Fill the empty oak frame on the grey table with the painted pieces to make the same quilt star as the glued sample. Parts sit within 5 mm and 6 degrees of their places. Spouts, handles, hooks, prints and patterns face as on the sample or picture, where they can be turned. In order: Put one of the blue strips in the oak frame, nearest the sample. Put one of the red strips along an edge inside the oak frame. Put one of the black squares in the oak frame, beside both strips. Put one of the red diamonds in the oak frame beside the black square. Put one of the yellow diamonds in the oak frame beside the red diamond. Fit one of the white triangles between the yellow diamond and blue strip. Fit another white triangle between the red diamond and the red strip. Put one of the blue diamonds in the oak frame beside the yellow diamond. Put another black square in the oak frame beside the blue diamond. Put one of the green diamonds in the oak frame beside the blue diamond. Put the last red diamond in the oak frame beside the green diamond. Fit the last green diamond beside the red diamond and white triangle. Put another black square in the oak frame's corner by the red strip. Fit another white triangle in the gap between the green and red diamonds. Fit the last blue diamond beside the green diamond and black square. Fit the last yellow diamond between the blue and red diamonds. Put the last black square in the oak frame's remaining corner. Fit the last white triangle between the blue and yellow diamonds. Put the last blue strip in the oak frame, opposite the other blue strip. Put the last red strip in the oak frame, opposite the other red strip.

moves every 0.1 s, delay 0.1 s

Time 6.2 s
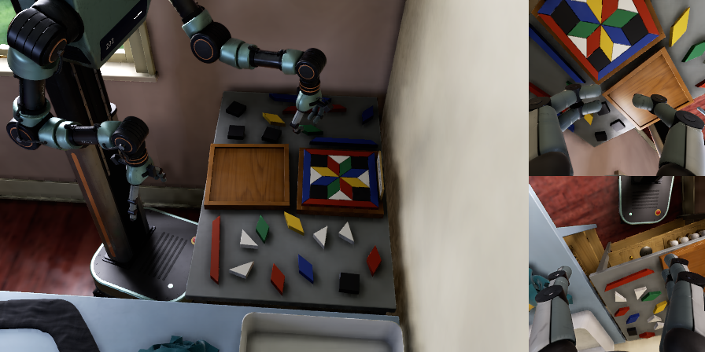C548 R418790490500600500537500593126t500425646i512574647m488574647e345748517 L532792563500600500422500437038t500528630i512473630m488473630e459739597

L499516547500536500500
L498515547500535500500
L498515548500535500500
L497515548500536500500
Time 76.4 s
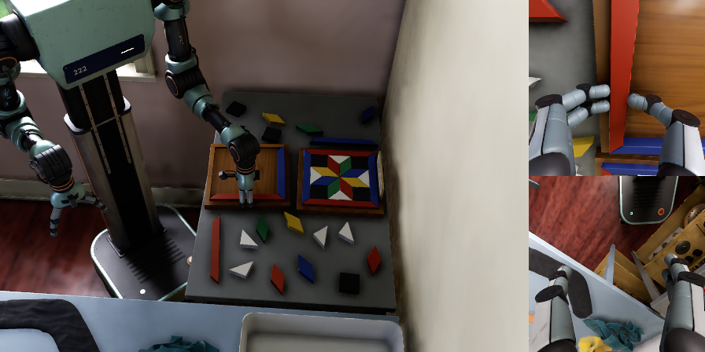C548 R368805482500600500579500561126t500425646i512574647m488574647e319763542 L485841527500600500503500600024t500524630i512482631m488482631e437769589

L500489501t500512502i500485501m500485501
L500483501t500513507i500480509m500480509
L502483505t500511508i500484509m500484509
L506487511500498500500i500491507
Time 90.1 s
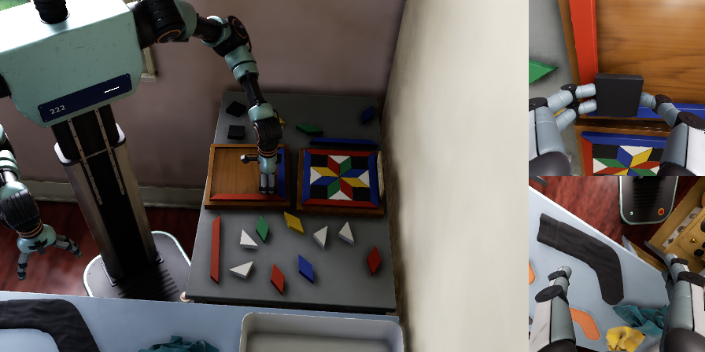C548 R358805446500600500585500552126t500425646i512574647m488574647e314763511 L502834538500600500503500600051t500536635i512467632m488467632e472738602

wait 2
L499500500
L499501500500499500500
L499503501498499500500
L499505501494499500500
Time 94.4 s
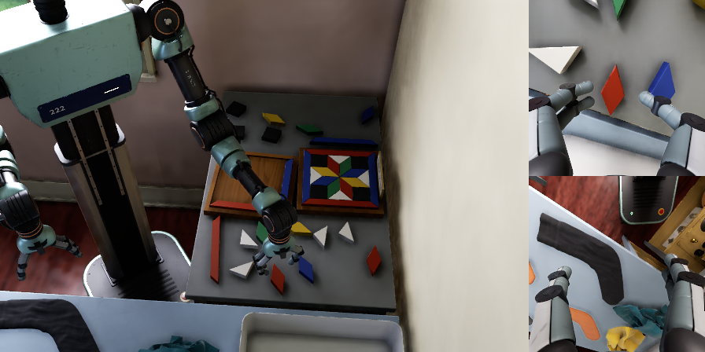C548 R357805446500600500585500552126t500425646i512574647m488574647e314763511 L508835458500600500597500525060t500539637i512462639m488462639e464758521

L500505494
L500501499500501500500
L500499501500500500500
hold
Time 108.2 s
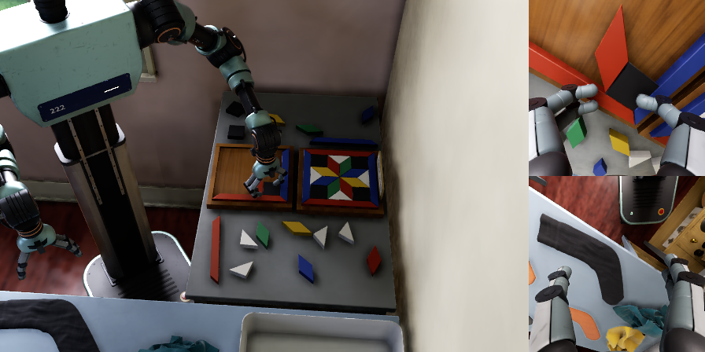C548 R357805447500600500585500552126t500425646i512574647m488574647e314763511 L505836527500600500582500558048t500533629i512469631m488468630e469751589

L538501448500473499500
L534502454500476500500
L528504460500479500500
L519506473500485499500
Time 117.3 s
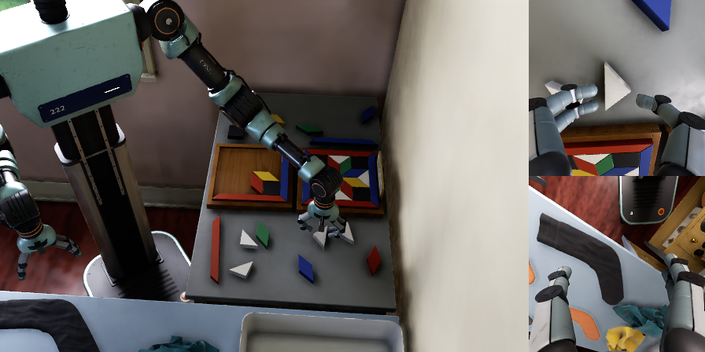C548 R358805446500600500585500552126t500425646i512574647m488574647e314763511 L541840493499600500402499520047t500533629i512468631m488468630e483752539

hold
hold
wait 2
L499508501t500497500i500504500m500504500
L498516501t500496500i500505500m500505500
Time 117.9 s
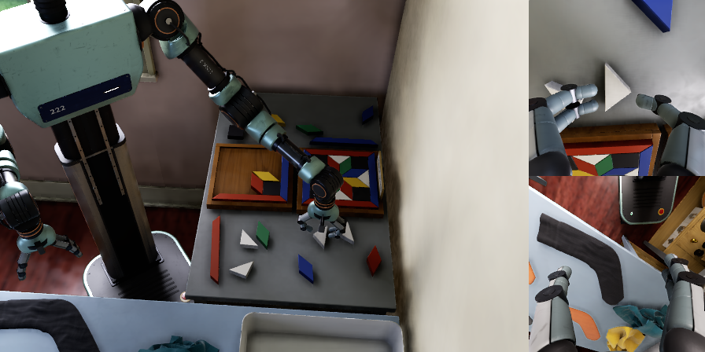C548 R358805446500600500585500552126t500425646i512574647m488574647e314763511 L541841493500600500402500520047t500532629i512469631m488469630e483752538

L498514500i500505500m500505500
L499507500t500494500i500505500m500505500
Li500505500m500505500
Lt500496500i500505500m500505500
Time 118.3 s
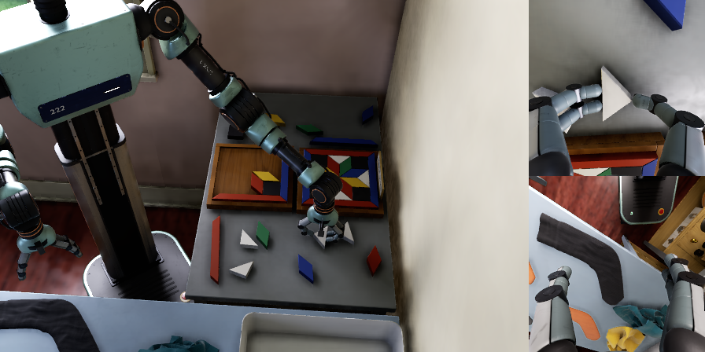C548 R358805446500600500585500552126t500425646i512574647m488574647e314763511 L541845492500600500402500520036t500527630i512474631m488474631e484751534

Lt500501500i500501500m500501500
Lt500498499i500502499m500502499
Lt500496498i500503498m500503498
Lt500495498
L499499500t500494498i500505498m500505498
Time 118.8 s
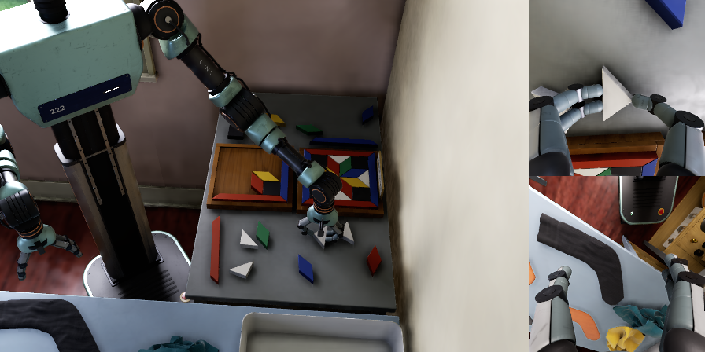C548 R358805446500600500585500552126t500425646i512574647m488574647e314763511 L541845493500600500402500520034t500527629i512475630m488475630e483751534

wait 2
L499497500
L499487500
L499477502
L497472506
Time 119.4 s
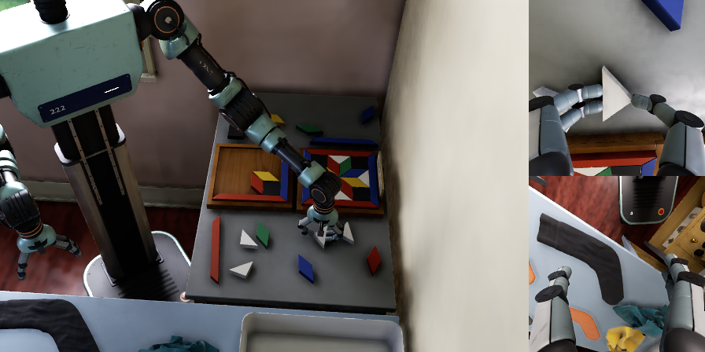C548 R358805446500600500585500552126t500425646i512574647m488574647e314763511 L541842492500600500402500520034t500527629i512476630m488475630e483752538

L494474511
L488483521500499500500
L482492532500498500500
L477497543500497500500
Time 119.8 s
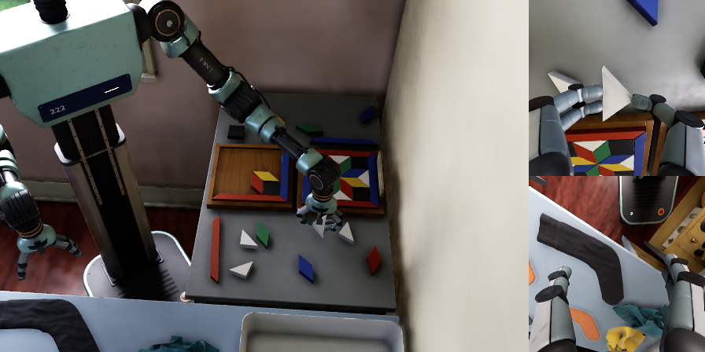C548 R358805446500600500585500552126t500425646i512574647m488574647e314763511 L538834499500600500402500519034t500527629i512476630m488475630e481755553

L474496549500497500500
L471497553500496500500
L470497553
L471499552500497501500
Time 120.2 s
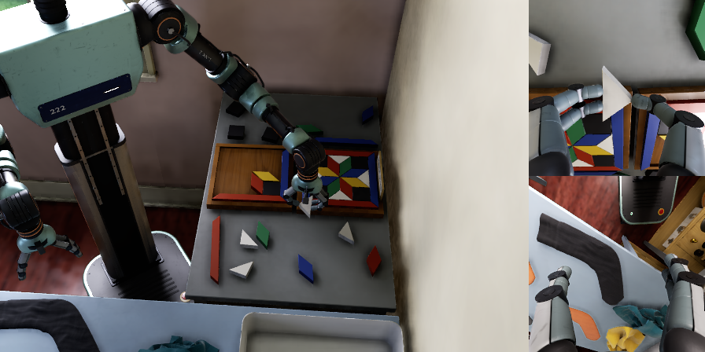C548 R358805446500600500585500552126t500425646i512574647m488574647e314763511 L528833518501600500401501514034t500527629i512476630m488475630e478750580

L471500553500496501500
L472501552500496500500
L471501552500497500500
L474502546500497501500
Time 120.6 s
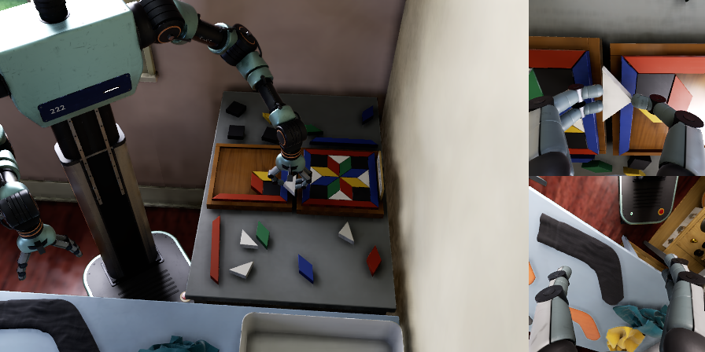C548 R358805446500600500585500552126t500425646i512574647m488574647e314763511 L516833540501600500400501510034t500527629i512476630m488475630e480733600

L478502538
L484502528500498501500
L490502518
L495501508
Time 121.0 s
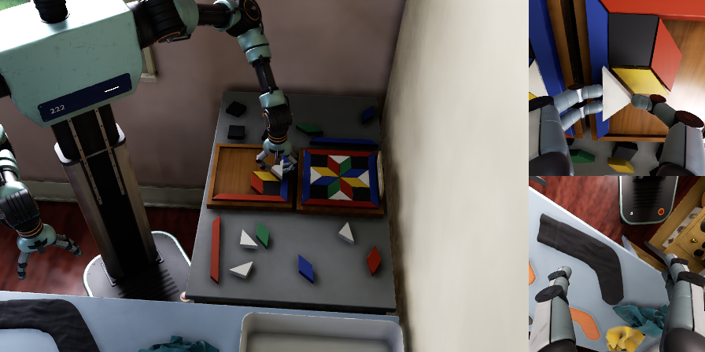C548 R357805447500600500585500552126t500425646i512574647m488574647e314763511 L509834554500600500400500507034t500527629i512476630m488475630e483721606

hold
hold
L499499500
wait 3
L498499499500499500500
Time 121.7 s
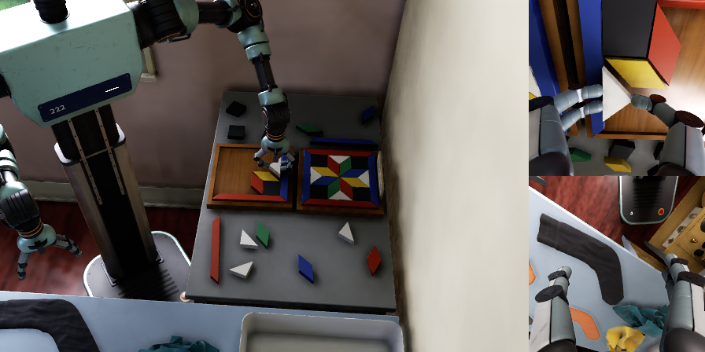C548 R358805446500600500585500552126t500425646i512574647m488574647e314763511 L508835555500600500400500507034t500527629i512476630m488475630e483721606

L498500499500498500500
L498503499
L499505500
L499505500
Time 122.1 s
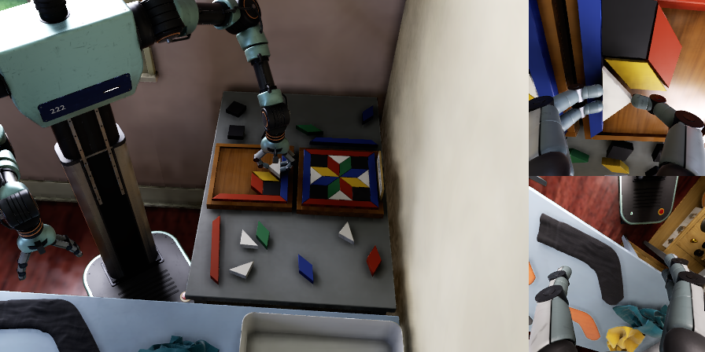C548 R358805446500600500585500552126t500425646i512574647m488574647e314763511 L508836555499600500400499505034t500527629i512476630m488475630e481723606

L499505500
L499505500
L500504499
L500502496
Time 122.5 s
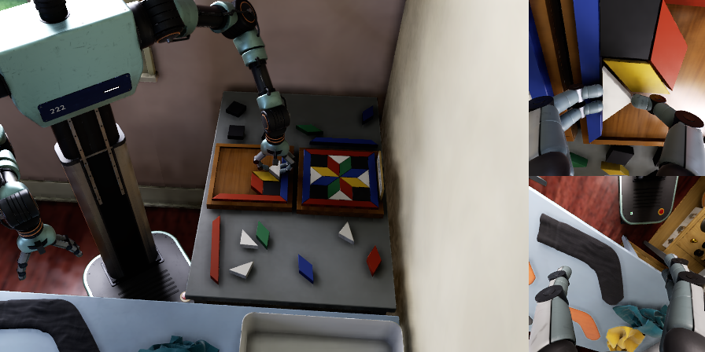C548 R358805446500600500585500552126t500425646i512574647m488574647e314763511 L508838555499600500400499505034t500527629i512476630m488475630e479727606

L500500495
L501499494
L501498494
L500499496
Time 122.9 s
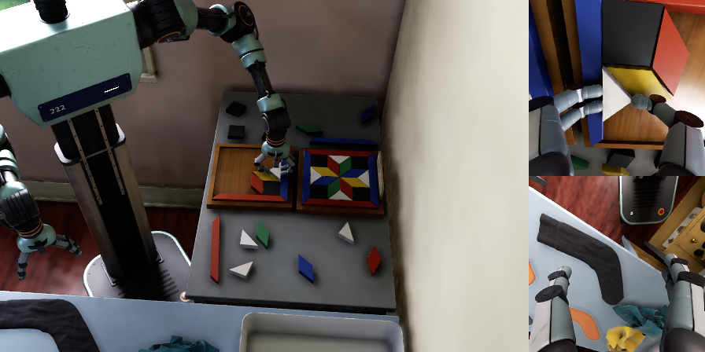C548 R358805446500600500585500552126t500425646i512574647m488574647e314763511 L508839553499600500400499505034t500527629i512476630m488475630e478729605

hold
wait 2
Lt500497499i500502500m500502500
L500500500t500499500i500501500m500501500
Lt500501500i500499500m500499500
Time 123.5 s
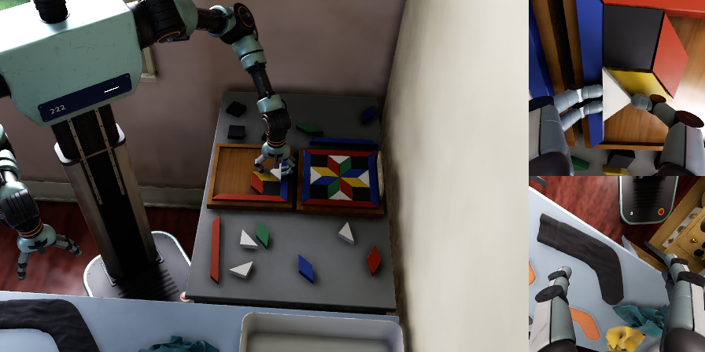C548 R358805446500600500585500552126t500425646i512574647m488574647e314763511 L508839552499600500400499505035t500527629i512475631m488475630e477730605

Lt500503500i500497500m500497500
L499499500t500504500i500496500m500496500
L500497500t500505500i500493500m500494500
L504494501500498499500i500493500
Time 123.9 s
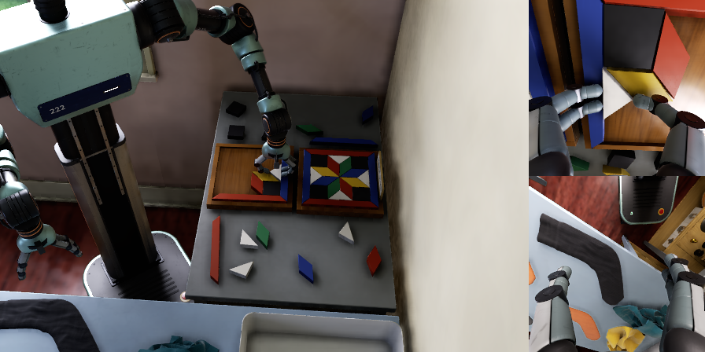C548 R357805446500600500585500552126t500425646i512574647m488574647e314763511 L508839552499600500400499505041t500531630i512473630m488472630e478729605

L510492502500495499500t500502500i500496500
L523493504500490500500
L536495507500484500500
L549496509500479500500
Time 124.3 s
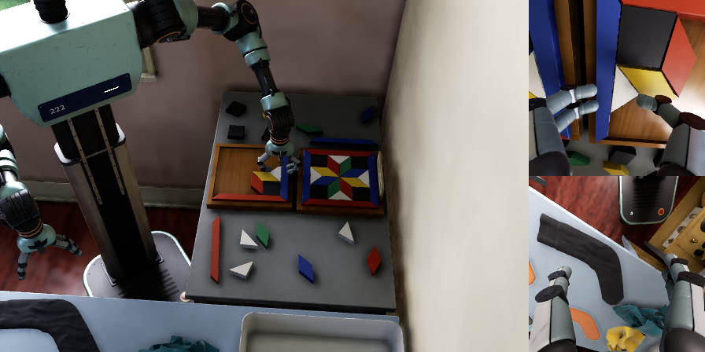C548 R357805446500600500585500552126t500425646i512574647m488574647e314763511 L517836554500600500400500492048t500534630i512468631m488468630e483726603

L557497511500475500500
L562498511500473499500
L559500511500474499500
L552501510500477499500
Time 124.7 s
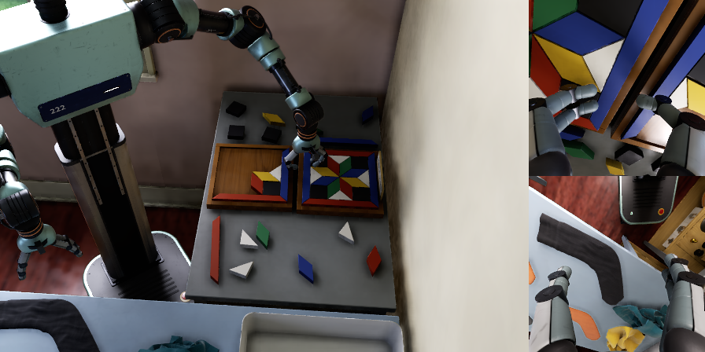C548 R358805446500600500585500552126t500425646i512574647m488574647e314763511 L539836558500600500408500461048t500534630i512468631m488468630e487732594

L543502508501481500500
L529502506501486500500
L519501504501491499500
L508500503501496499500
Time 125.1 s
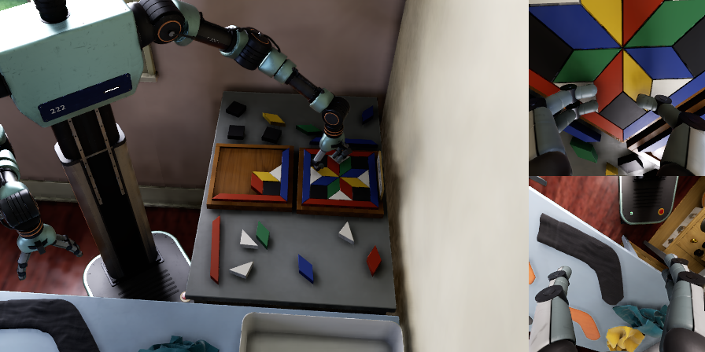C548 R358805446500600500585500552126t500425646i512574647m488574647e314763511 L555837561499600500421499439048t500533630i512468631m488468630e490738582

hold
hold
L499499501500500499500
L499499500
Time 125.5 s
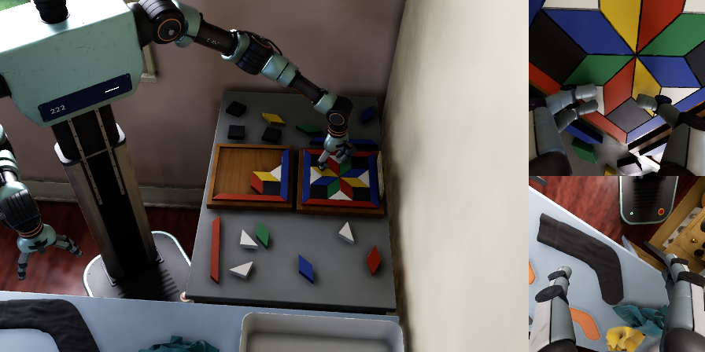C548 R358805446500600500585500552126t500425646i512574647m488574647e314763511 L557837561500600500422500437048t500533630i512468631m488468630e491738581

hold
B500500499
B498502493
B494506480
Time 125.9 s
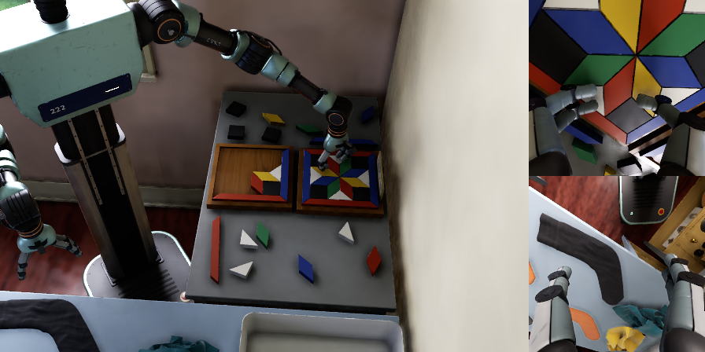C548 R357805446500600500585500552126t500425646i512574647m488574647e314763511 L557837561500600500422500437048t500533630i512468631m488468630e491738580

B489512464
B485516450
B482520439
B480522431
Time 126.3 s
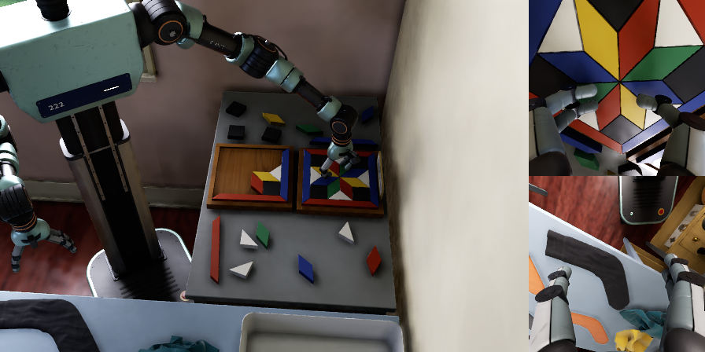C548 R348805458500600500592500540126t500425646i512574647m488574647e314763527 L561837544500600500414500448048t500533630i512468631m488468630e498738573

B478524425
B477525421
B478524423
B480523428
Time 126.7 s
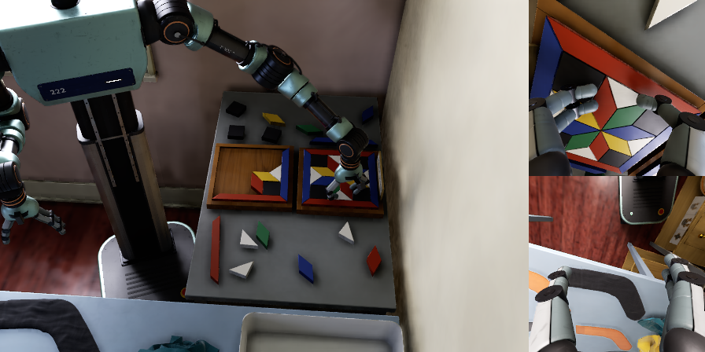C548 R338805475500600500598500522126t500425646i512574647m488574647e318763553 L563837520500600500406500465048t500533630i512468631m488468630e508738558

B483520437
B485516449
B489511461
B493507477
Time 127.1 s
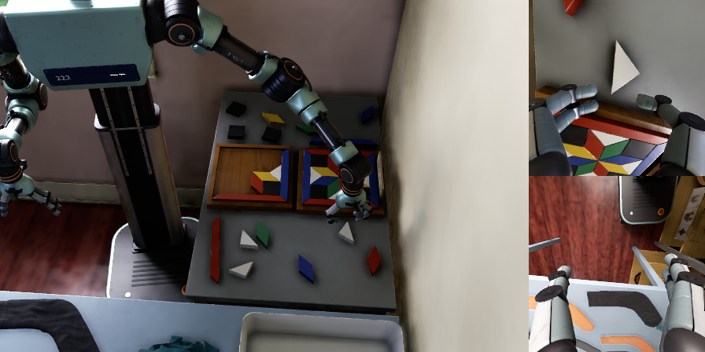C548 R332805493500600500600500505126t500425646i512574647m488574647e324763571 L562837499500600500402500482048t500533630i512468631m488468630e513738546

hold
hold
hold
hold
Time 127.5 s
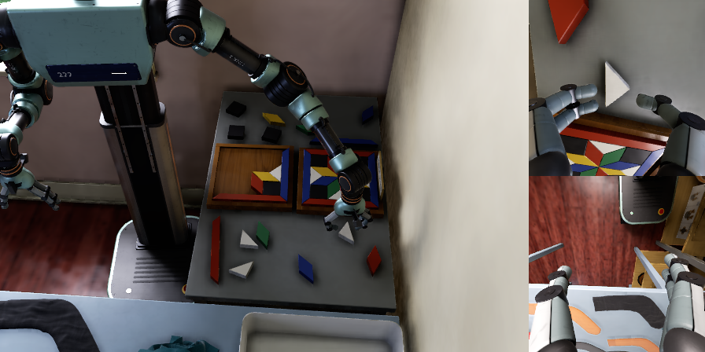C548 R331805495500600500600500503126t500425646i512574647m488574647e325763572 L561837495500600500401500485048t500533630i512468631m488468630e513738545

hold
hold
hold
hold
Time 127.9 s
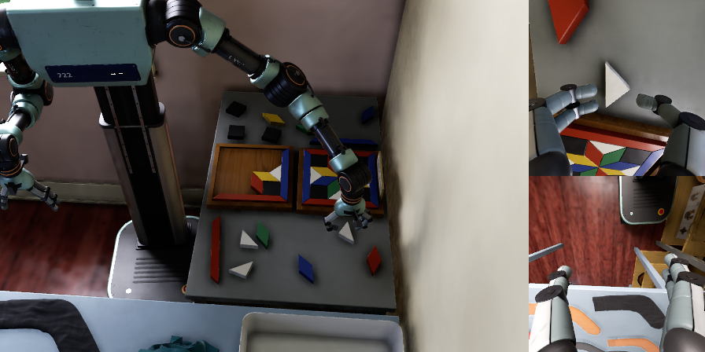C548 R331805495500600500600500503126t500425646i512574647m488574647e326763572 L561837495500600500401500485048t500533630i512468631m488468630e513738545

hold
hold
hold
L499498501
hold
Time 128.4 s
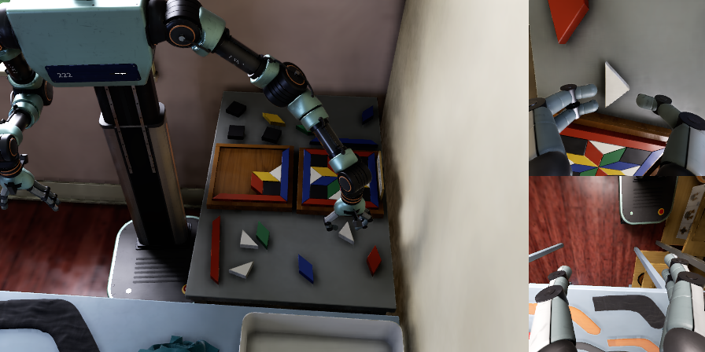C548 R331805495500600500600500503126t500425646i512574647m488574647e326763572 L561837495500600500401500485048t500533630i512468631m488468630e513738545

hold
hold
L499512501t500495500i500505500m500505500
L499524501
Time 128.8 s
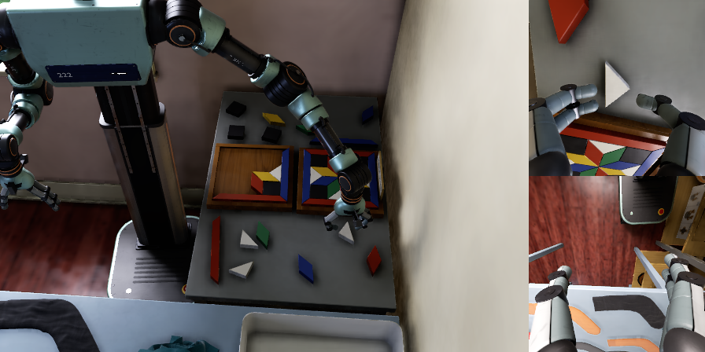C548 R331805495500600500600500503126t500425646i512574647m488574647e326763572 L561838495500600500401501485047t500533630i512468631m488469630e513739544

L497522501i500505500m500505500
L498509500t500494500i500505500m500505500
L499502501i500505500m500505500
Li500505500m500505500
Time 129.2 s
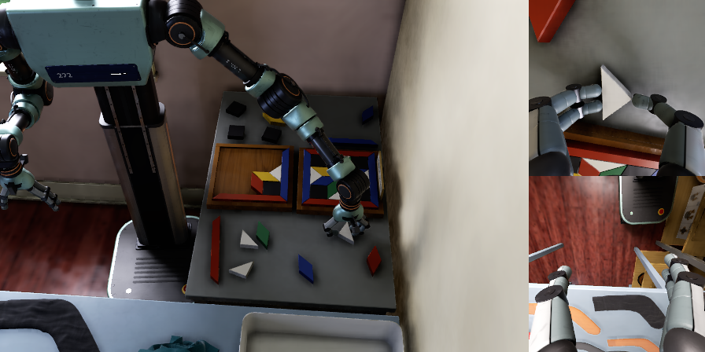C548 R331805495500600500600500503126t500425646i512574647m488574647e326763572 L560845495500600500401500485035t500527630i512474631m488474631e509742538

Lt500501499i500501500m500501500
Lt500498498i500502499m500502499
Lt500496497i500503498m500503498
Lt500495498
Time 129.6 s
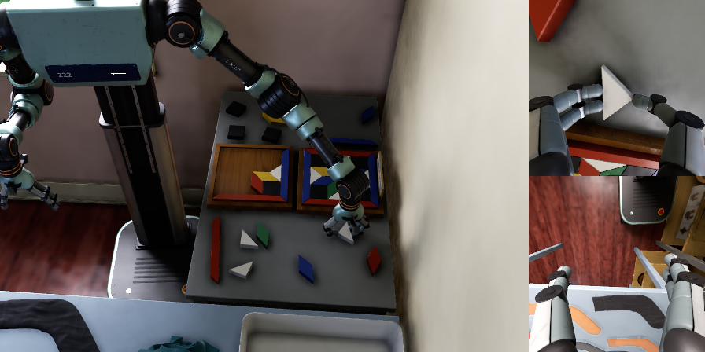C548 R331805495500600500600500503126t500425646i512574647m488574647e326763572 L560845495500600500401500485035t500527629i512475630m488475630e509742538

Lt500494499i500504499m500504499
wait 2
L500497501
L500488501
L500477501500501500500
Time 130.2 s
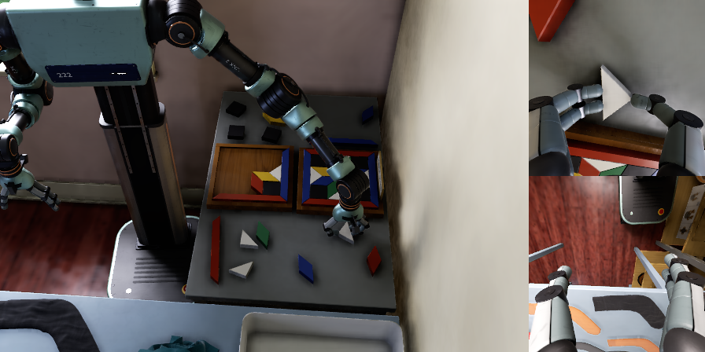C548 R331805495500600500600500503126t500425646i512574647m488574647e326763572 L560843495500600500401500485034t500526630i512475631m488475630e510742540

L496471503500503500500
L490474506500506500500
L480483511500512500500
L471491515499519500500
